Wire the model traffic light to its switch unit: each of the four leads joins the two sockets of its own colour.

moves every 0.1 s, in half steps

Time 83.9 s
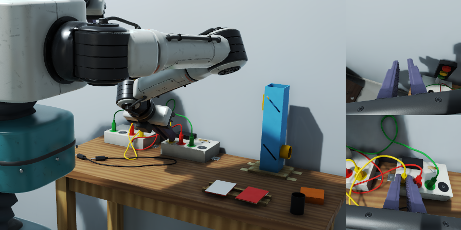C515 R498607602539561569587500451013e525532515 L438540631507564576600501490020e359504591

hold
hold
R500518496
R498512496
R499504498
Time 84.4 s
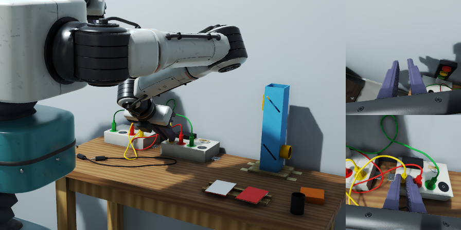C515 R498607602538563568587500451013e525531515 L438540631507565576600501490020e359504591

R500498500
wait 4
R500496500
hold
hold
R500496500500502500510
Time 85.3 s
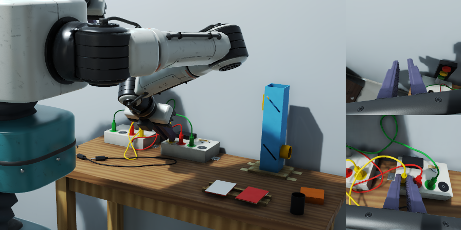C515 R498607602537565567587500451013e525530515 L438540631507565576600501490020e359504591

R500496500500502500507
hold
hold
hold
hold
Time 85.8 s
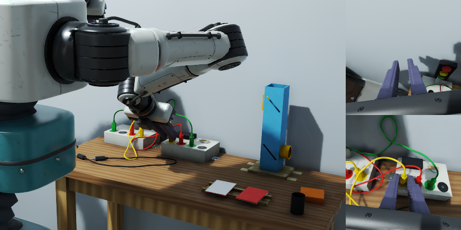C515 R498606602538564566587500451020e525530515 L438540631507565576600501490020e359504591

R498500496 L493500504
R494494494 L482500509
R491484487 L466500516
R485474476 L446500526
R479466468497504504500 L428500536
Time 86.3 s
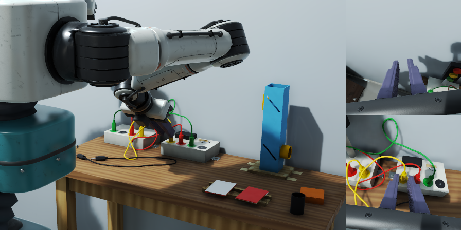C515 R495602598538565566587500450020e526528514 L429540636507564576600501490020e352505591

R472460465494508510500 L414500543
R472462469491512516500 L413500544
R472470477488516520500 L421500540
R473476483486520521500e491480509 L440500532
R470482486485522524500e485484515 L458500523
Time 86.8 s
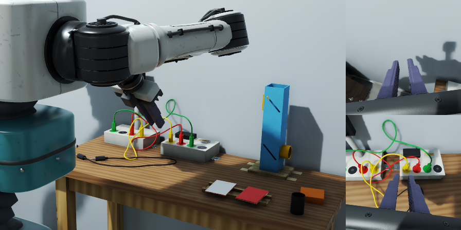C515 R488594592534577554578508438020e525523514 L409540646507565576600501490020e332510586

R468486490485522526500e488488511 L477500512
R468490490485520526500 L491500505
R468490490484520525500
R466492491484522525500
R463496490485522526500
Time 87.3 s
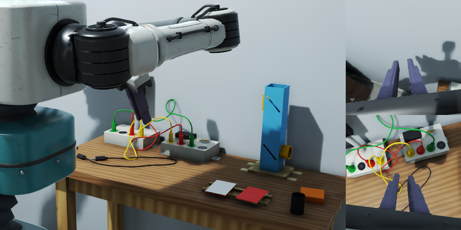C515 R478591589523591535561515422020e522521518 L407540647507564576600501490020e329511585

R464498492486522525500
R467500493486522525500
R465502494486520525500
R465502494486520525500
R465504494484520525500
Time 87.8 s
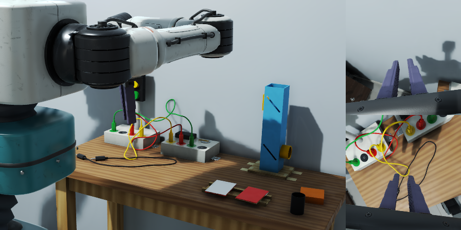C515 R469591587506598520540516410020e519524521 L407540647507565576600501490020e329511585

R465506494484522525500
R465510494486522525500
R468512495486522525500
R469516496485520526500
R469518496486520525500
